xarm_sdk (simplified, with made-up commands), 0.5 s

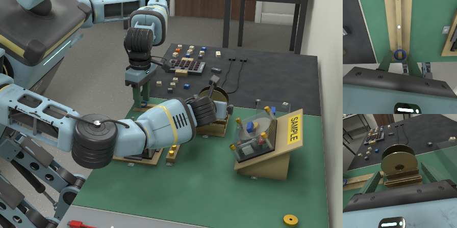R 598 126 51, 0 91 -42, 100 0 0, 110. L 370 153 27, 0 0 -100, -26 -97 0, 41. Base. Camera 774 -1112 765, -20 84 -51, 97 23 0
right.set_servo_cartesian([597.7, 126.0, 51.2, -179.6, -65.2, 89.6])
right.set_gripper_position(849)
left.set_servo_cartesian([370.4, 153.1, 26.8, -179.8, 0.1, -14.8])
left.set_gripper_position(318)
base.move(0.0, 0.0, 0.0)

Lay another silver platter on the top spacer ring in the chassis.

right.set_servo_cartesian([597.8, 131.1, 48.7, -179.7, -65.1, 89.7])
right.set_gripper_position(540)
left.set_servo_cartesian([370.9, 153.1, 23.0, -179.8, -0.1, -14.9])
left.set_gripper_position(217)
base.move(0.0, -0.2, 0.0)
